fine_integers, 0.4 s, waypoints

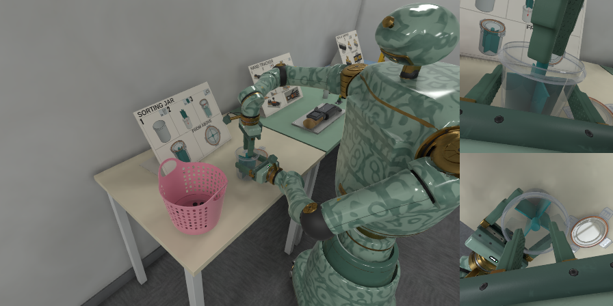R 444 -223 908, 0 1 -100, 24 -97 -1, 36. L 450 -223 857, 69 -72 -1, -72 -69 0, 86. Base. Camera 566 625 1483, -5 -82 -57, -100 5 1
44418,-22310,90840,-31088,-3835,-37,3563,44970,-22320,85735,17517,-7481,17422,8551,0,0,0

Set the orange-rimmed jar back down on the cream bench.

41669,-28053,94662,-31094,-3835,-8,3563,44956,-22324,85758,17515,-7482,17424,7700,2,-11,-2
